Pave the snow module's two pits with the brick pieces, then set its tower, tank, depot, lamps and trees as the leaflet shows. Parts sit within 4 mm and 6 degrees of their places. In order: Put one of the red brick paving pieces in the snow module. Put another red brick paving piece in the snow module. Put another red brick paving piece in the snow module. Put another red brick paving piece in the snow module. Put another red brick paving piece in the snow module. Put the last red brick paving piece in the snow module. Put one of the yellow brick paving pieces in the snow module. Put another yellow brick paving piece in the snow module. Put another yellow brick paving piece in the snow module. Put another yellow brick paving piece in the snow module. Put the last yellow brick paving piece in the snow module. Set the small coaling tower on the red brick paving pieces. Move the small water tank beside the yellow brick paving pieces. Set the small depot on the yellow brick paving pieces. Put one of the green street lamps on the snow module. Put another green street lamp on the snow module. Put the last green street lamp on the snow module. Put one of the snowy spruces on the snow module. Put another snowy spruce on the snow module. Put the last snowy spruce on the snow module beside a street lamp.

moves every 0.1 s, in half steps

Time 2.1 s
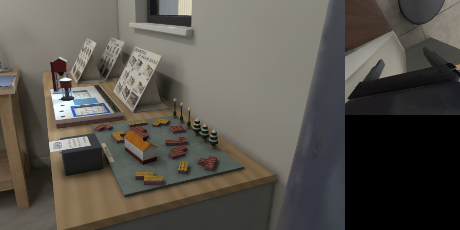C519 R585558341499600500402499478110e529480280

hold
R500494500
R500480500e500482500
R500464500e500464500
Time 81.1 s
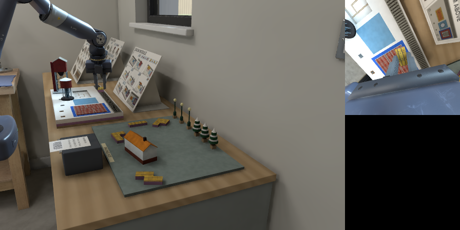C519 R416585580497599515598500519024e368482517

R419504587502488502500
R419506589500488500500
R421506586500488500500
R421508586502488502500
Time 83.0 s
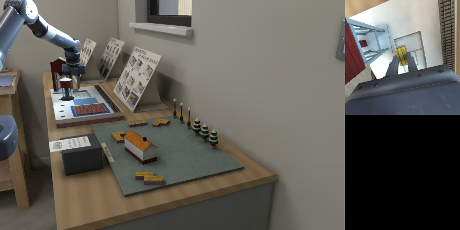C519 R370599630493599515592500540024e352500549

hold
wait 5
R502500498
R502504498500500498500
R500508498
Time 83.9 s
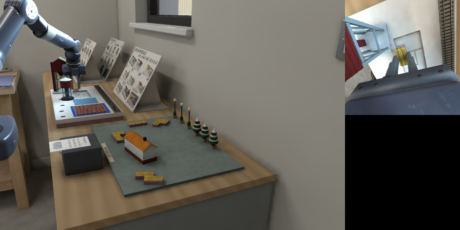C519 R371599630494599514592500540024e353500549

R500510498
R502510498
R502510498
R499508496
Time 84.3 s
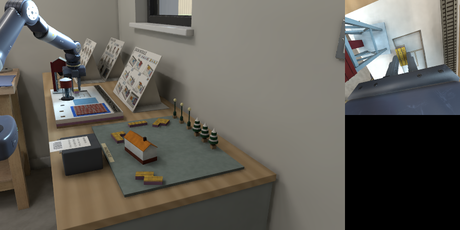C519 R371602630494599514592500540024e353501550

R499506496
R500506498
R498506498
R498504498
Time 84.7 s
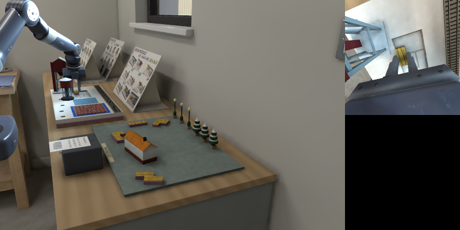C519 R371604630494599514592500540024e353502551

R498504498
R500504498
R500502498
R499500496
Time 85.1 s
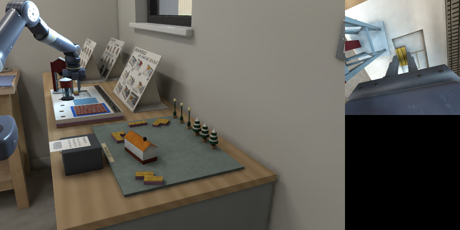C519 R370605630494599514592500540024e353502551

hold
R500498498
R500498498500498500510
R500498498500498500509
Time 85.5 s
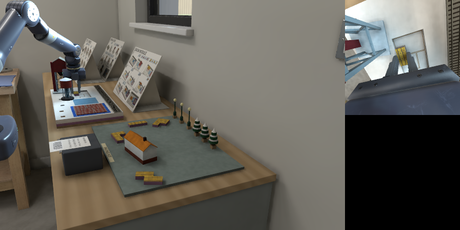C519 R370605629494599514591500541024e353502551

hold
hold
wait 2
R501482496
R506464489500500500506
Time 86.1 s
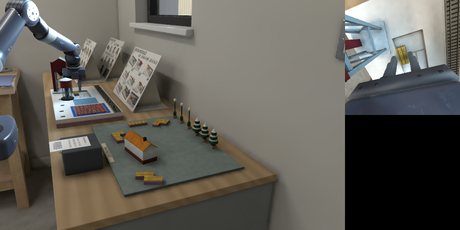C519 R370604629494599514591500541033e353502551

R527454468500492498500
R549456446498480498500
R566462428498470498500
R576472418496462499500
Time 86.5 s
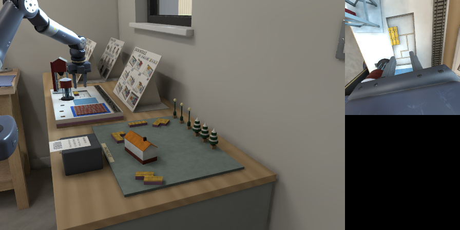C519 R380595619493599513585499553039e357494543

R578480416496460499500
R581484413495460497500
R581488411495458497500
R581490411497458496500
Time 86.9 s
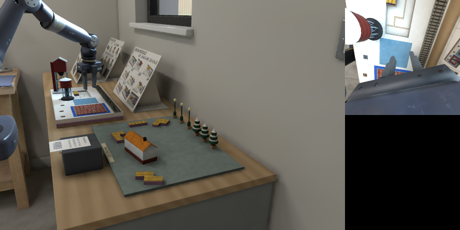C519 R400591598492599507561500579039e364490533

R579494414497458496500
R581494413497458496500
R581498413497458496500
R581500413497458494500
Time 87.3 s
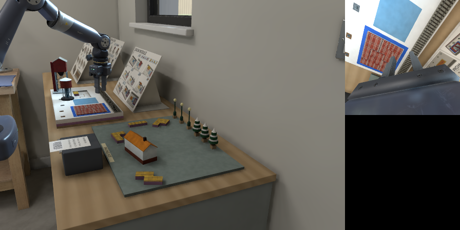C519 R418590579493600503533499594039e372488525

R581502413497458494500
R581502413497458496500
R582504415499458496500
R582508415499458494500
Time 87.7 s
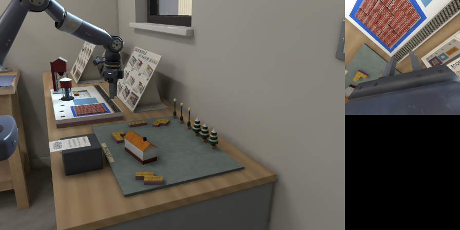C519 R437591561495600501501499600039e380489518

R580512416499460494500
R580514416499460496500
R582518415499460496500
R576524420501462496500
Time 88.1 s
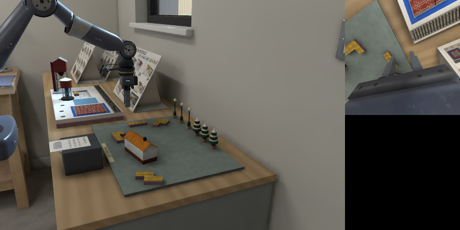C519 R455596542498600500471500596039e389493511

R563528433501468496500
R551532448499476496500
R532532467500488498500
R515526481500496498500
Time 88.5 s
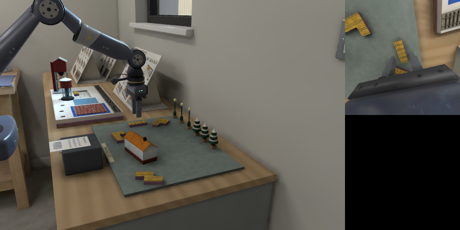C519 R465603533499600500457500590039e397499506

R504514491
hold
hold
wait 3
R496498501
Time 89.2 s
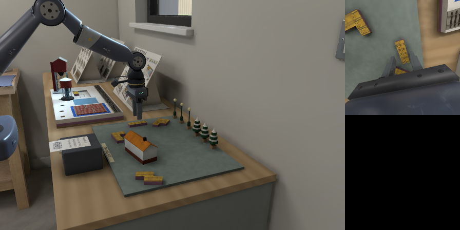C519 R465604532500600500457500590039e398499506

hold
hold
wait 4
R500512498500500500494
R500524498
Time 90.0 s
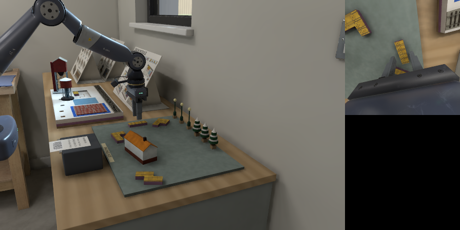C519 R465605532500600500457500590035e398500507

R500526500
R498520500
R498514498
R500508498
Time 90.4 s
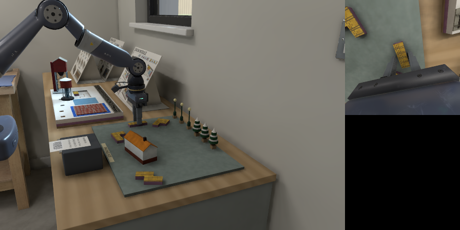C519 R465610532500600500457500590033e400502507

hold
hold
R498498498
hold
R498498498500500500484
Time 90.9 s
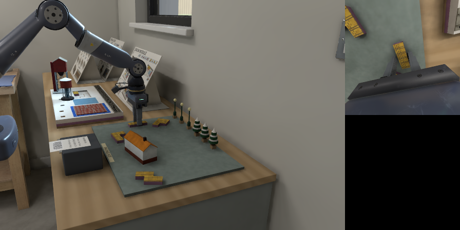C519 R465611532500600500457500590033e400503507

hold
hold
hold
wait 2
R498482498500500500504
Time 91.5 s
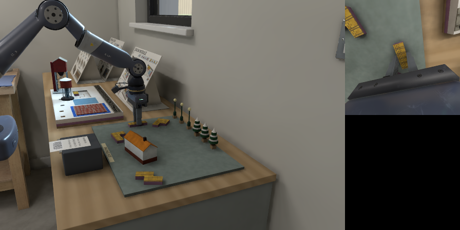C519 R465611532500600500457500590024e400502507

R493462503
R474446523
R452444546
R433448566
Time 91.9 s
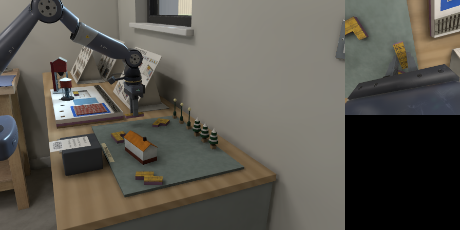C519 R461602536500600500457500590024e394496509

R421458576
R414468583
R412474584502502500500
R412478584
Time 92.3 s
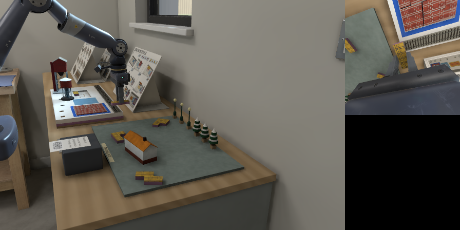C519 R444594553501600499457501590024e382489515

R412482584
R414488583500502502500
R412490584
R412492584
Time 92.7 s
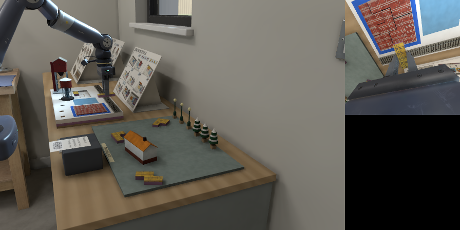C519 R425591572500600499458501591024e372486523

R412496586
R412500586
R414504583
R414510583500502500500
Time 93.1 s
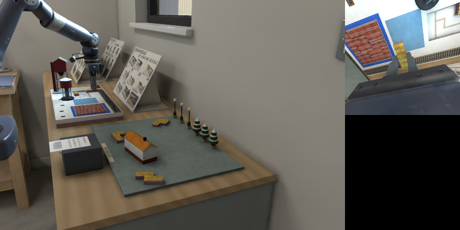C519 R403590594500600499458501591024e364488532

R417516579
R430522568
R445528551
R466530533
